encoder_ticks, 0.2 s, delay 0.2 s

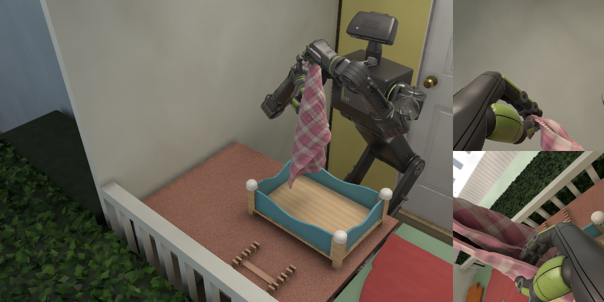R joints 57 16 -33 131 45 -82 122, 410 66 430, 2 99 -17, 97 -6 -25, 21, tips 15 28 124, 24 64 125, 6 64 125, -10 40 66, -21 39 60. L joints 103 27 -36 52 136 -84 -37, 483 112 663, -5 -81 -59, 2 59 -81, 0, tips 17 -37 125, 26 -49 125, 8 -48 126, -10 -43 56, -22 -42 51. Torso joints 413. Base. Camera 1439 1123 1281, -42 -70 -58, -83 56 -6
2699,2225,1669,3543,2564,1114,3439,21,15,28,124,24,64,125,6,64,125,-10,40,66,-21,39,60,3218,2356,1640,2637,3597,1095,1626,0,17,-37,125,26,-49,125,8,-48,126,-10,-43,56,-22,-42,51,413,0,0,2048

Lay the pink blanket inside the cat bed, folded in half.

2696,2226,1668,3533,2563,1123,3430,9,15,34,124,24,57,125,6,58,125,-10,41,66,-21,39,60,3219,2355,1640,2637,3597,1095,1626,0,18,-60,117,20,-37,121,5,-38,119,-10,-43,56,-22,-42,51,413,0,0,2048
